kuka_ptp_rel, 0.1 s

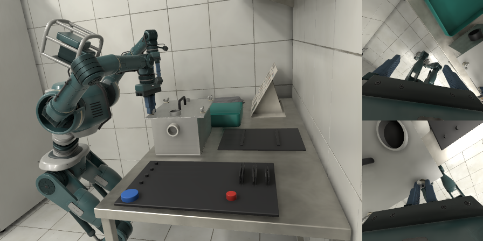R joints 127 29 -104 105 -58 87 100, 388 -84 192, 0 0 -100, -47 -88 0, 15. L joints 158 64 -119 106 -54 114 -108, 327 329 302, 0 0 -100, 49 -87 0, 110. Torso joints 266. Base. Camera 702 -1213 464, -16 95 -27, 99 14 -10

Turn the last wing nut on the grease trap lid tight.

R: PTP_REL {A1 0.00, A2 0.07, A3 0.00, A4 0.04, A5 -0.01, A6 -0.01, A7 0.01}
R: GRIP(29.8)
L: PTP_REL {A1 0.01, A2 -0.06, A3 0.01, A4 0.01, A5 0.04, A6 -0.01, A7 0.05}
